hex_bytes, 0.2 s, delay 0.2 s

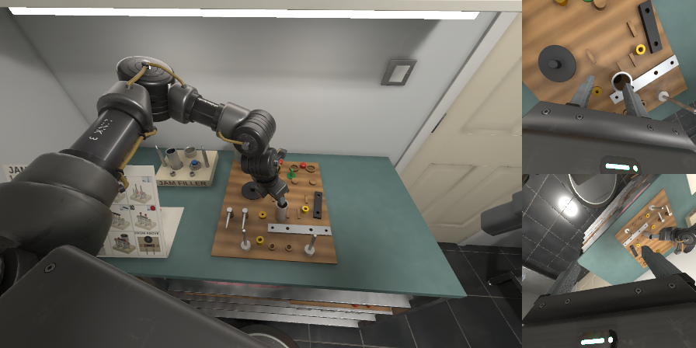R 249 156 55, -10 98 16, -83 -18 54, 110. L 46 524 401, 24 95 22, 66 1 -75, 53. Base. Head 21 46. Camera 644, 0 72 69, 100 0 0

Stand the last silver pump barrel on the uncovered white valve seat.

80080080080080080000080481A808800800800858800800800800800
